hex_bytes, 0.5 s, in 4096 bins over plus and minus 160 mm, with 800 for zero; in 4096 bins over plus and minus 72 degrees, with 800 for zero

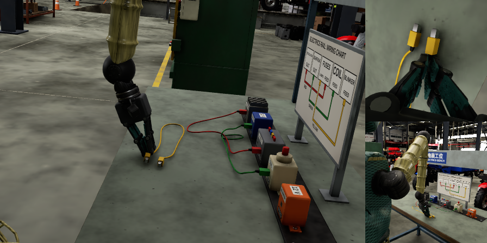R -55 449 1095, 40 92 -5, -91 40 11, 6. Camera 477, 3 32 95, 100 -9 0

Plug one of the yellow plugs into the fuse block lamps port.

8097856F3800800800FF5
